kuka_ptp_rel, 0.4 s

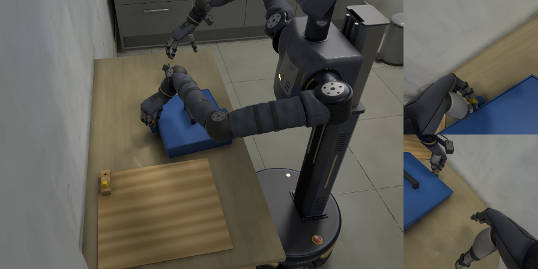R joints 44 105 -50 121 92 -44 7, 424 -424 163, 0 0 -100, 97 25 0, 96, tips 15 -12 123, 21 102 125, 4 107 125, -13 107 121, -28 104 102. L joints 77 -2 -87 74 40 -86 86, 590 -106 72, 0 0 -100, -99 -15 0, 9, tips 15 -33 124, 21 -57 125, 4 -57 126, -12 -51 122, -28 -53 109. Torso joints 599. Base. Camera 595 1012 1040, -13 -72 -69, -98 17 0

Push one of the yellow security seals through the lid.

L: PTP_REL {A1 1.11, A2 0.15, A3 1.11, A4 0.40, A5 0.83, A6 -1.09, A7 -0.82}
L: GRIP(19.5)
L: SET_thumb({thumb_x -0.1, thumb_y 7.3, thumb_z 0.7})
L: SET_index({index_x 0.2, index_y -7.2, index_z 0.5})
L: SET_middle({middle_x 0.0, middle_y -7.5, middle_z 0.3})
L: SET_ring({ring_x 0.0, ring_y -8.3, ring_z -0.6})
L: SET_little({little_x 0.0, little_y -9.3, little_z 0.0})
